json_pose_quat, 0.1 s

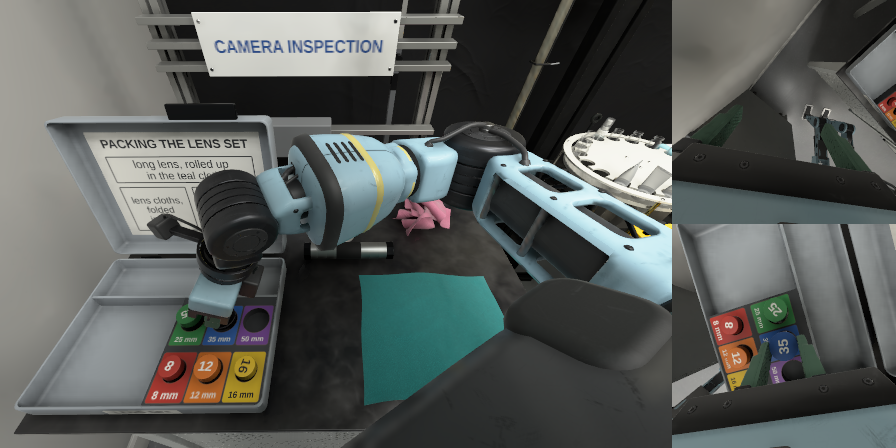R 471 9 77, 20 31 -93, 84 -55 0, 37. L 399 474 283, 0 0 -100, 0 -100 0, 110. Base. Head -30 45. Camera 200 -40 465, 61 -35 -71, -50 -87 0
{"right": {"position": [0.471, 0.009, 0.077], "rotation": [0.091, -0.864, -0.467, -0.165], "gripper": 0.037}, "left": {"position": [0.399, 0.474, 0.283], "rotation": [0.000, -1.000, -0.001, 0.000], "gripper": 0.110}, "base": [0.000, 0.000, 0.000], "head": [-0.521, 0.786]}

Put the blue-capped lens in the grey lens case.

{"right": {"position": [0.471, 0.009, 0.071], "gripper": 0.032}}
